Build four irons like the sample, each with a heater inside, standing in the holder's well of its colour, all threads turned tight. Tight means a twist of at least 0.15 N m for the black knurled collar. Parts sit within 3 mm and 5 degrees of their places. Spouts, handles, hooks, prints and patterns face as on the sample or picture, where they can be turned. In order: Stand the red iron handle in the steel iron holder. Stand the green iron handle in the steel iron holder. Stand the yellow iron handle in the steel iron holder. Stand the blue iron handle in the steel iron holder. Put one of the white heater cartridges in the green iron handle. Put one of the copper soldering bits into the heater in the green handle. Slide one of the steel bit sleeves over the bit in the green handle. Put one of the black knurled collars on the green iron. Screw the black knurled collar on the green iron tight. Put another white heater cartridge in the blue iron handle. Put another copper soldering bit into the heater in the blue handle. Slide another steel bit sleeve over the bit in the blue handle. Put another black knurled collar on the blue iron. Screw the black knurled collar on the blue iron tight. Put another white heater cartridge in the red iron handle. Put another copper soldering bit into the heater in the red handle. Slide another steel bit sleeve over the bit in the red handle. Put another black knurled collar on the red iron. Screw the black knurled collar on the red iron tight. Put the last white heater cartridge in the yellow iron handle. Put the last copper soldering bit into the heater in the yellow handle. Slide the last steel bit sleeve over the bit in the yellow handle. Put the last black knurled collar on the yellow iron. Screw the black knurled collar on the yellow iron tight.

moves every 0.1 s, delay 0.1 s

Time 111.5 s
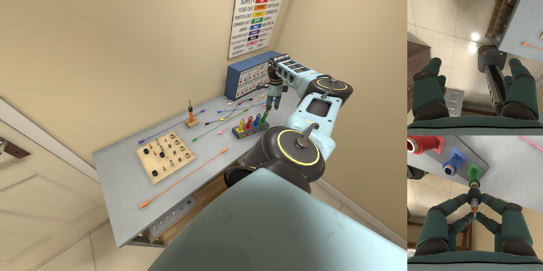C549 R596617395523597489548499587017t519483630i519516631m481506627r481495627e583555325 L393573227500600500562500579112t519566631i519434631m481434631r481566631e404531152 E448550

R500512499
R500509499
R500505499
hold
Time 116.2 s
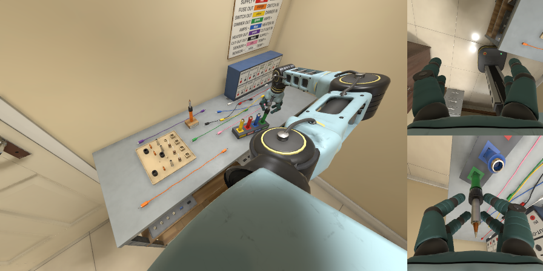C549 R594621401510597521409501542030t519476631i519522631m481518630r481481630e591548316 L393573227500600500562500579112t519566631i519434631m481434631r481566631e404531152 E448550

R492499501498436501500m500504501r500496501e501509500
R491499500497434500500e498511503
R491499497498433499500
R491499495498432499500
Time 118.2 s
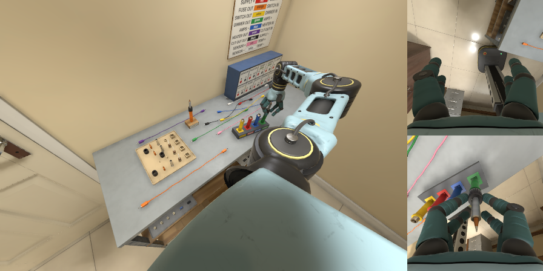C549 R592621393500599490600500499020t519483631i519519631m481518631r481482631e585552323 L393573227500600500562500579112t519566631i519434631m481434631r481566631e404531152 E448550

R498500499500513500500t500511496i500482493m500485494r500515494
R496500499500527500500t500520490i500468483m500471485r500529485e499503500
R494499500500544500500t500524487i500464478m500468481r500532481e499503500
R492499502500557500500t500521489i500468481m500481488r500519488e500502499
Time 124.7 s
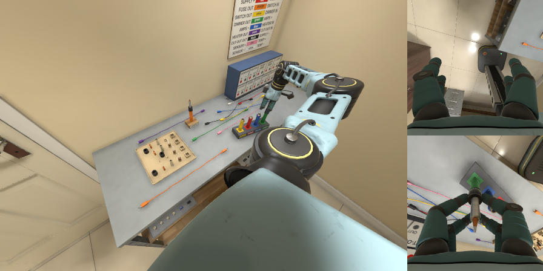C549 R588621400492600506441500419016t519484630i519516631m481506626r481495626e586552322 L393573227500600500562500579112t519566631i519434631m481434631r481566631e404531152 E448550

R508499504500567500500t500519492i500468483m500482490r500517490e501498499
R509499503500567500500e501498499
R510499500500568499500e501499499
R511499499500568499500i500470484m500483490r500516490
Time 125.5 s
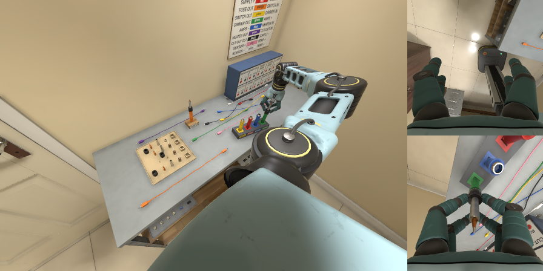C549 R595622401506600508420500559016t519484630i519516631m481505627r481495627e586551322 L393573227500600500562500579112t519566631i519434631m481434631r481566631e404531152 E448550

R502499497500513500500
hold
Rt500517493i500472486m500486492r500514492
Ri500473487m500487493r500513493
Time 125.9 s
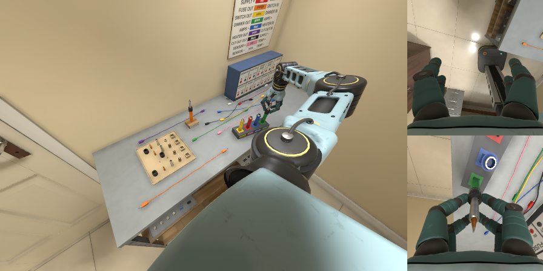C549 R595622401507600507427500568017t519483630i519516631m481506627r481495627e586551322 L393573227500600500562500579112t519566631i519434631m481434631r481566631e404531152 E448550

R500498499500499500500t500512495i500479491m500490495r500510495
R500498499500498500500t500504499i500493498m500497499r500503499
R500499499500498500500t500499500i500501500m500501500r500499500
Rt500497500i500503500m500503500r500497500
R499499498500497500500t500496500i500504500m500504500r500496500
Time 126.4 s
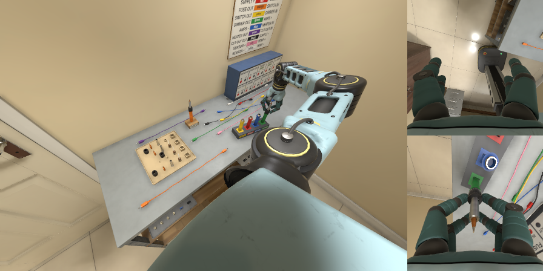C549 R595622401506600507426500567021t519481631i519519631m481508627r481493628e586551322 L393573227500600500562500579112t519566631i519434631m481434631r481566631e404531152 E448550

R498499500500487500500
R497499501500473500500t500499500m500506501r500494501
R494499502500456500500m500509502r500491502
R492499502500443500500t500499501i500501500m500509503r500490503e502504498
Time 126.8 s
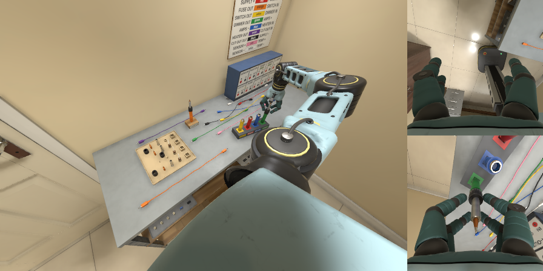C549 R594622401504600508409500542026t519479631i519521631m481513628r481487628e586551322 L393573227500600500562500579112t519566631i519434631m481434631r481566631e404531152 E448550

R491499500500436500500m500508502r500492502
R491499498500434500500t500499500i500501500m500505502r500495502
R491499496500433500500m500504501r500497501
R491498495500433501500r500498501
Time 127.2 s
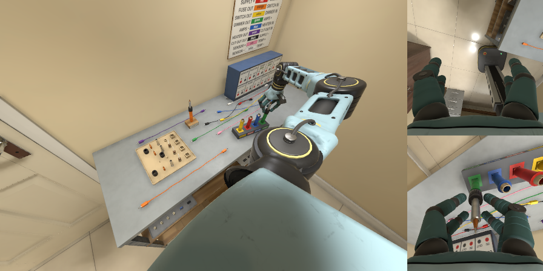C549 R590622401497600509407500463028t519478631i519522631m481521631r481479631e586552322 L393573227500600500562500579112t519566631i519434631m481434631r481566631e404531152 E448550

R492498493500433501500e500503501
R493499492500433501500r500499500e499504501
R495499490501433500500e499503501
R497499489500433500500e498502502
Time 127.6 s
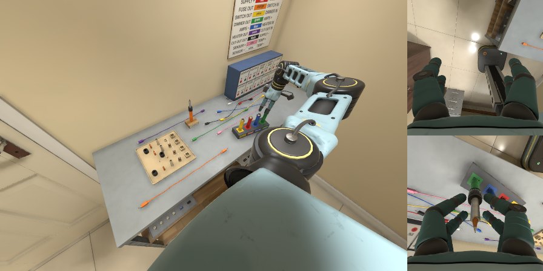C549 R587621399491600503466500406029t519478631i519522631m481522631r481478631e586552322 L393573227500600500562500579112t519566631i519434631m481434631r481566631e404531152 E448550

R500499489500433500500e497501502
R502499489500433500500e497501503
R504499489500433500500e497500502
R505499490500433500500e497500502
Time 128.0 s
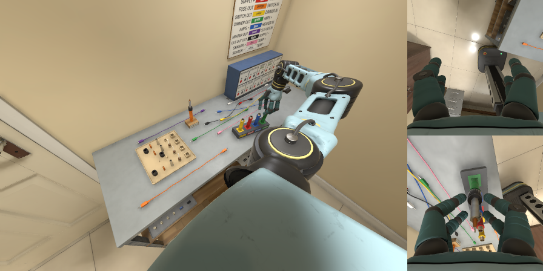C549 R588621395492600495547500412029t519478631i519522631m481522631r481478631e585552323 L393572227500600500562500579112t519566631i519434631m481434631r481566631e404530152 E448550

R507499492500433501500e497501502
R508499493500435501500e498501501
R507499495500443500500e500500501
R506499496500455500500t500504500i500495500m500496500r500505500e499502500
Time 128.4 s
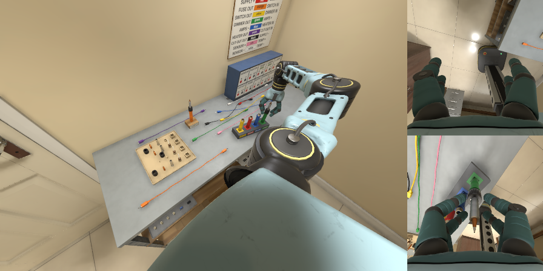C549 R590622393497599490596500473029t519478631i519522631m481522631r481478631e585553323 L393573227500600500562500579112t519566631i519434631m481434631r481566631e404531152 E448550

R504499498500472500500e500501500
R502499499500486500500t500504500i500495500m500496500r500505500
R501499499t500504500i500496500m500496500r500504500
R500499499500501500500t500504499i500492498m500493498r500507498
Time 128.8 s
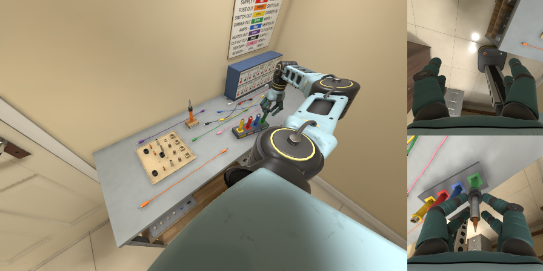C549 R592622393500599490600500499021t519482631i519518631m481518631r481483631e585553323 L393573227500600500562500579112t519566631i519434631m481434631r481566631e404531152 E448550

R498499499500513500500t500515494i500476489m500478490r500522490
R496499499500527500500t500524488i500463478m500467480r500533479
R494498501500545500500i500464477
R493498502501557500500i500465479m500479487r500521486
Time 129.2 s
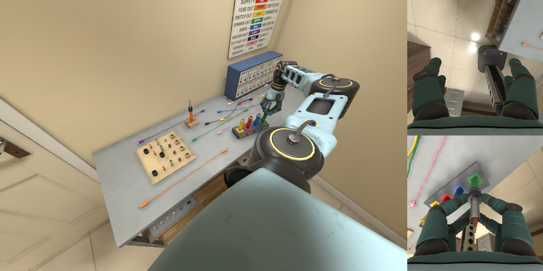C549 R590622393497599490595500470016t519484630i519516631m481506626r481496626e584553323 L393573227500600500562500579112t519566631i519434631m481434631r481566631e404531152 E448550

R492499504501565500500t500521490i500467481m500481489r500519488
R493499505500567500500t500521491i500468482r500519489e501501498
R495499507500568500500t500520491m500482490r500518490e500501499
R497499508500568500500i500469483e501502498
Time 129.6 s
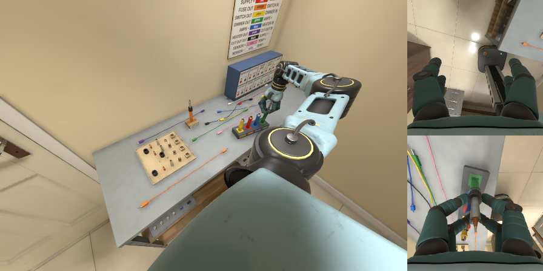C549 R588621396491599495542500409016t519484630i519516631m481506626r481495627e585553323 L393573227500600500562500579112t519566631i519434631m481434631r481566631e404531152 E448550

R499499509500568500500t500519492i500470484m500483491r500517490e502500498
R501499508500568500500m500484491e502500498
R503499508500567499500t500518492i500471485r500516491e502499498
R505499507500567499500t500518493i500472486m500485492r500515492e502498498
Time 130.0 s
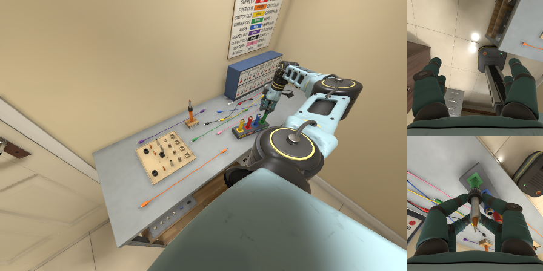C549 R588622399491600503460499408016t519484630i519516631m481506627r481495627e586553322 L393573227500600500562500579112t519566631i519434631m481434631r481566631e404531152 E448550

R507499506500568500500t500517493m500486492r500514492e502498498
R509498505501568500500i500473486e502498498
R510498503501568500500i500474487m500487493r500514492
R510499500500568499500t500516493
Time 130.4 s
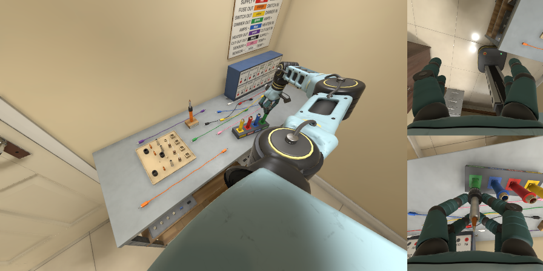C549 R591622402497600509405500470017t519483630i519516631m481506627r481495627e586552322 L393573227500600500562500579112t519566631i519434631m481434631r481566631e404531152 E448550

R510499498500568500500t500516494i500474488r500513493
R509499496500566500500
R508499496500557500500e500501500
R506499495500545499500e499502501
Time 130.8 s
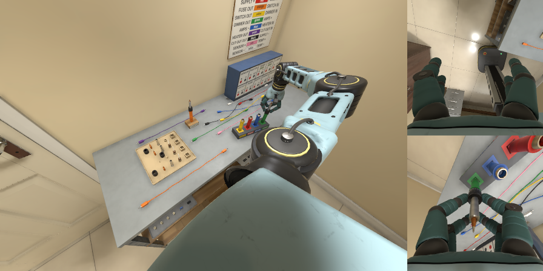C549 R594622401505600508413500548017t519483630i519516631m481506627r481495627e586551322 L393573227500600500562500579112t519566631i519434631m481434631r481566631e404531152 E448550

R503499497500527499500i500475488m500488494r500512493
Rt500515494i500476489r500512494
R500499498500503500500m500489495r500511494
hold
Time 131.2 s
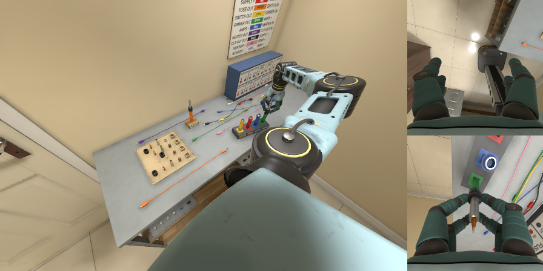C549 R595622401507600507426501568017t519483630i519516631m481506627r481495627e586551322 L393573227500600500562500579112t519566631i519434631m481434631r481566631e404531152 E448550

hold
R500498498500499500500t500511496i500482493m500492496r500508496
R500498499500498500500t500504499i500494498m500497499r500503499
Rt500499500i500501500m500501500r500499500
R500499499500497500500t500497500i500503500m500503500r500497500
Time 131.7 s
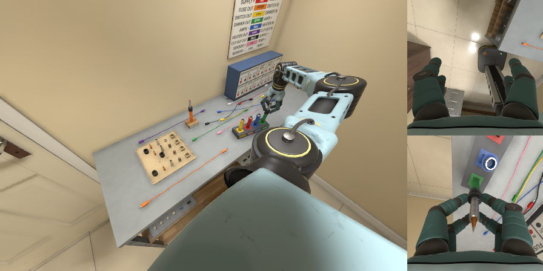C549 R595622401507600507426501567018t519483631i519517631m481507628r481494628e586551322 L393573227500600500562500579112t519566631i519434631m481434631r481566631e404531152 E448550

R499499499500487500500t500495500i500504500m500505500r500495500
R497499501500473500500
R494499502500455500500t500499500m500506501r500493501
R492499502500442501500m500508502r500491502
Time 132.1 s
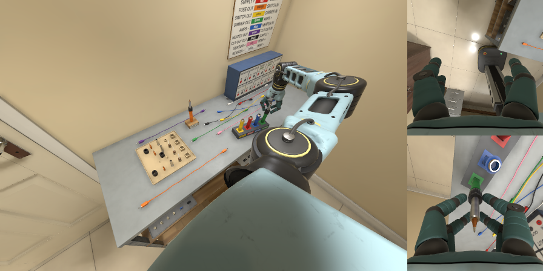C549 R594622401505600508413501549027t519478631i519521631m481511628r481490628e586551322 L393573227500600500562500579112t519566631i519434631m481434631r481566631e404531152 E448550

R491499501500435501500t500500501i500501500m500509503r500491503
R490499498501432501500t500499500r500492502e502503499
R490499496501432500500m500505502e502504499
R491499494500432500500r500497501e500504500
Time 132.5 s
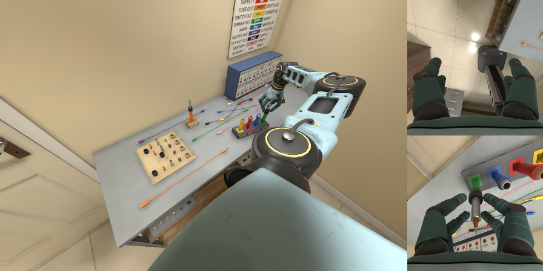C549 R590622402497600509404500471028t519478631i519522631m481520630r481480630e586552322 L393573227500600500562500579112t519566631i519434631m481434631r481566631e404531152 E448550

R492498493500432500500r500498501e498503502
R494499491500431500500e497502502
R495499490500431501500m500501500e497502502
R498499489500431500500e497501502
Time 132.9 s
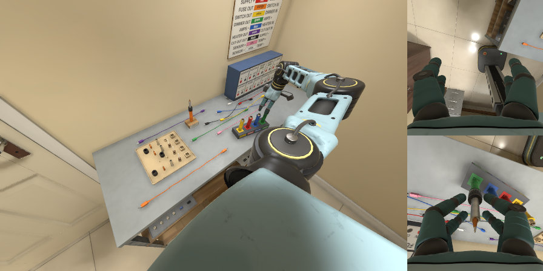C549 R587621399491600504460500409029t519477631i519522631m481522631r481478631e586552322 L393573227500600500562500579112t519566631i519434631m481434631r481566631e404531152 E448550

R500499488500432500500e497502502
R502499489500432500500e497503502
R504498489500432501500
R506499490500432501500
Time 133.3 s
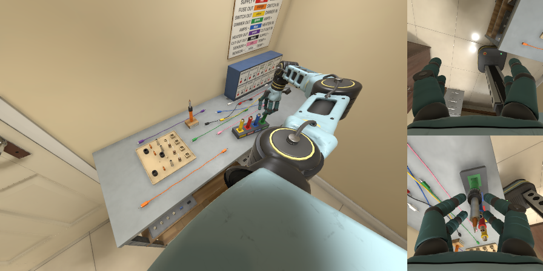C549 R587622396491600495543500410029t519477631i519522631m481522631r481478631e585554323 L393573227500600500562500579112t519566631i519434631m481434631r481566631e404531152 E448550

R507499492500432500500
R508499494500432500500
R509498496500431500500
R510499497500431500500e499500500
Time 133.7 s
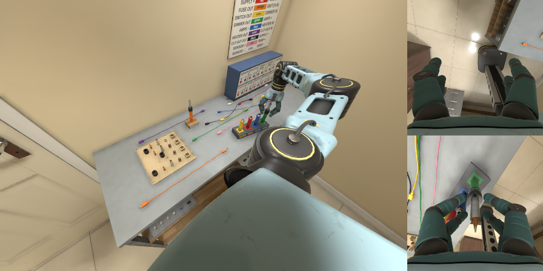C549 R590622393498599490596500473029t519477631i519522631m481522631r481478631e585553323 L393573227500600500562500579112t519566631i519434631m481434631r481566631e404531152 E448550

R510499500500432501500e500501499
R510499502500432500500e500503499
R509499504500432500500
R507499505500433500500
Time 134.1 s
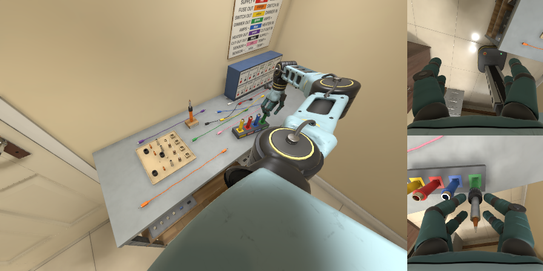C549 R594621394506599492583500556029t519477631i519522631m481522631r481478631e585553323 L393573227500600500562500579112t519566631i519434631m481434631r481566631e404531152 E448550

R506499505500442500500
R504499504500455500500t500505501i500494500m500494500r500506500
R502499502500472500500t500504500i500495499m500496499r500505499
R500499501500486500500t500511496i500481493m500481493r500519493
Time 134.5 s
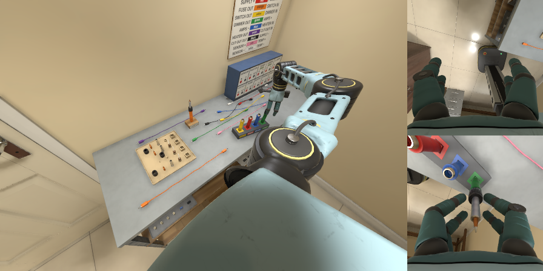C549 R596621396510599497530500596024t519480631i519520631m481520631r481480631e586553323 L393573227500600500562500579112t519566631i519434631m481434631r481566631e404531152 E448550

Rt500506500i500498500m500495500r500505500
R500499499t500499500i500501500m500498501r500502501
Ri500501501m500501503r500499503
R500499498500502500500t500509496i500483493m500489495r500511495
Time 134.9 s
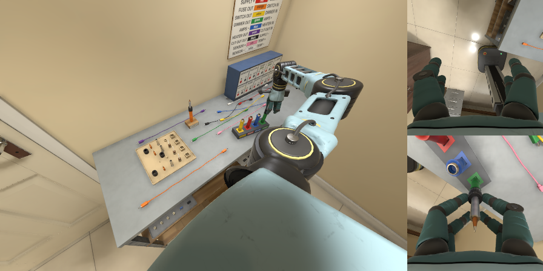C549 R596621396510599497522500598021t519482631i519519631m481513630r481487630e585552323 L393573227500600500562500579112t519566631i519434631m481434631r481566631e404531152 E448550

R500499497500512500500t500521491i500468484m500473485r500527485
R499499495500525500500t500528485i500460473m500466474r500534474
R497499493501542500500i500461474m500471478r500529478e498502501
R495499492501554500500t500527486e498502501
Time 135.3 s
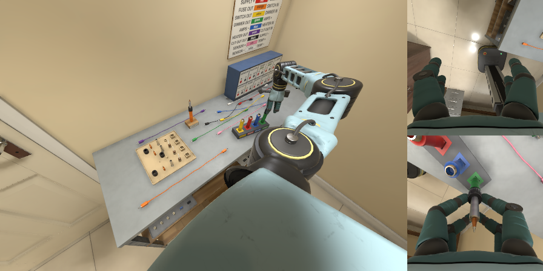C549 R596622395509599495541500591016t519484630i519516630m481505627r481495627e585552323 L393573227500600500562500579112t519566631i519434631m481434631r481566631e404531152 E448550

R494498492500561500500e498502502
R493498493500563500500e497501502
R492499495500564500500e498502502
R490499497500564500500
